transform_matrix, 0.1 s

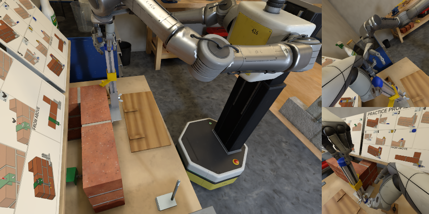R 724 -183 305, -24 57 -79, 96 25 -11, 28, tips 14 20 134, 17 82 135, 7 47 81, -11 43 72. L 728 -68 383, 1 0 -100, -9 100 0, 14, tips 15 -30 133, 16 -72 135, 7 -48 68, -11 -47 61. Base. Camera 774 637 732, -28 -66 -70, -95 31 9
right matrix: -0.135 0.962 -0.236 0.724 0.781 0.250 0.573 -0.183 0.610 -0.107 -0.785 0.305; gripper: 0.028; thumb: 0.014 0.020 0.134; index: 0.017 0.082 0.135; middle: 0.007 0.047 0.081; ring: -0.011 0.043 0.072
left matrix: -0.996 -0.094 0.005 0.728 -0.094 0.996 -0.004 -0.068 -0.005 -0.004 -1.000 0.383; gripper: 0.014; thumb: 0.015 -0.030 0.133; index: 0.016 -0.072 0.135; middle: 0.007 -0.048 0.068; ring: -0.011 -0.047 0.061
base: 0.000 0.000 0.000

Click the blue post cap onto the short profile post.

right matrix: -0.133 0.962 -0.238 0.726 0.782 0.249 0.571 -0.183 0.609 -0.110 -0.786 0.304; thumb: 0.013 0.020 0.134; middle: 0.006 0.047 0.080
left matrix: -0.995 -0.095 0.000 0.730 -0.095 0.995 0.001 -0.067 0.000 0.001 -1.000 0.374; gripper: 0.000; thumb: 0.018 -0.060 0.122; index: 0.022 -0.041 0.123; ring: -0.011 -0.046 0.060
